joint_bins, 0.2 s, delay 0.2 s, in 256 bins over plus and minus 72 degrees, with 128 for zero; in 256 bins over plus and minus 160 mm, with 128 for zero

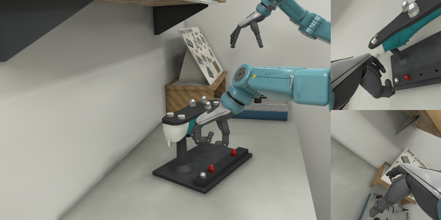R joints 118 42 -72 99 78 -98 55, 532 -196 354, 0 0 -100, 100 0 0, 96, tips 15 -12 123, 21 106 124, 4 106 125. L joints 121 79 -117 123 58 -65 64, 482 369 121, -1 0 -100, -98 -20 1, 13, tips 17 -27 106, 18 -67 106, 6 -43 73. Torso joints 277. Base. Camera 197 1125 470, 47 -84 -28, -88 -48 -5

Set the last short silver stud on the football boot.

129 128 128 128 128 127 128 255 128 128 128 128 128 128 128 128 128 130 123 119 124 125 129 139 34 128 127 128 127 127 128 128 128 128 126 128 128 128
